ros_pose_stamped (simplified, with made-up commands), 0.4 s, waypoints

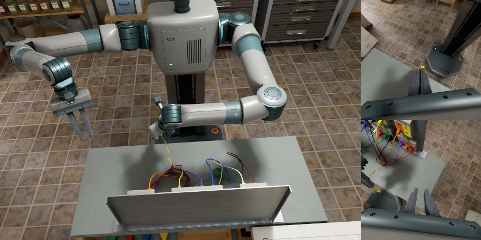R 526 -384 227, 29 11 -95, 34 -94 0, 22. L 431 -139 93, -41 -29 -86, -58 81 0, 2. Base. Camera 1130 -25 1002, -64 -1 -77, 4 100 -5
right_pose: {position: {x: 0.5264, y: -0.3839, z: 0.2268}, orientation: {x: -0.972, y: -0.172, z: -0.156, w: 0.027}}
right_gripper: {position: 0.0218}
left_pose: {position: {x: 0.4314, y: -0.1390, z: 0.0929}, orientation: {x: 0.297, y: -0.919, z: 0.079, w: 0.248}}
left_gripper: {position: 0.0024}
base: {forward: 0.0000, left: 0.0000, turn_left: 0.000}

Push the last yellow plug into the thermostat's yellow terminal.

right_pose: {position: {x: 0.5265, y: -0.3840, z: 0.2269}, orientation: {x: -0.972, y: -0.172, z: -0.156, w: 0.027}}
left_pose: {position: {x: 0.4681, y: -0.1815, z: 0.1081}, orientation: {x: 0.476, y: -0.803, z: 0.183, w: 0.308}}
left_gripper: {position: 0.0000}
base: {forward: -0.0002, left: 0.0000, turn_left: 0.000}
